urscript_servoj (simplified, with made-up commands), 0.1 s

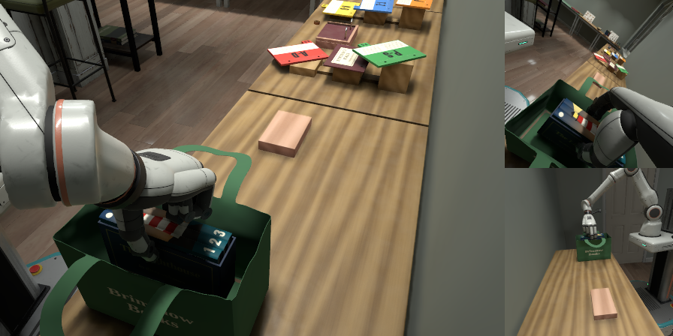R joints 30 25 105 13 83 -153, 517 -126 176, -1 0 -100, 17 99 0, 49, tips 22 32 176, 34 102 178, 9 103 178, -14 61 79, -31 59 72. Torso joints 571. Base. Camera 728 -477 631, -16 75 -65, 98 21 0
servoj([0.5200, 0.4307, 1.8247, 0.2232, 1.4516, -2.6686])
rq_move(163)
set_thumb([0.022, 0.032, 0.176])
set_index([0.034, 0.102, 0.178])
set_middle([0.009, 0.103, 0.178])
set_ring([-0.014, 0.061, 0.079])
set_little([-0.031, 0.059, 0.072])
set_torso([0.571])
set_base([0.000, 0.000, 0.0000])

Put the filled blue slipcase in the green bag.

servoj([0.5209, 0.4926, 1.8470, 0.2809, 1.3617, -2.6989])
rq_move(192)
set_thumb([0.023, 0.066, 0.166])
set_index([0.032, 0.086, 0.174])
set_middle([0.009, 0.085, 0.171])
set_ring([-0.015, 0.062, 0.079])
set_base([0.000, 0.000, 0.0001])
